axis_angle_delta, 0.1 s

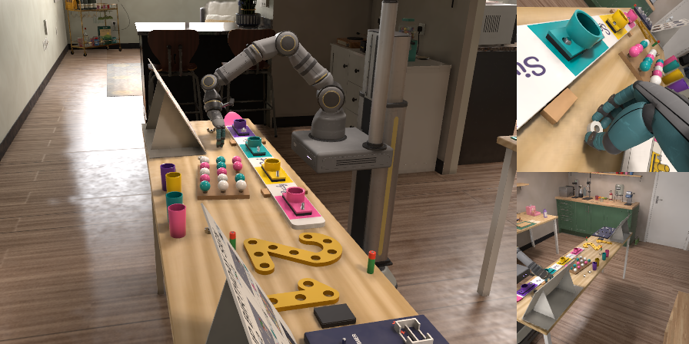R 501 55 13, 0 0 -100, 2 100 0, 15, tips 13 24 104, 18 52 106, 3 52 105. Base. Camera 850 1777 589, -26 -89 -36, -96 27 2

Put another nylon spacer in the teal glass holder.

position: 0.0 -0.2 -0.3; rotation: -0.99 0.11 0.07 0.3; gripper: 1.4; thumb: 0.0 -0.1 0.0; index: 0.0 -0.7 -0.1; middle: 0.0 0.1 0.0
base: 0.0 0.0 0.0
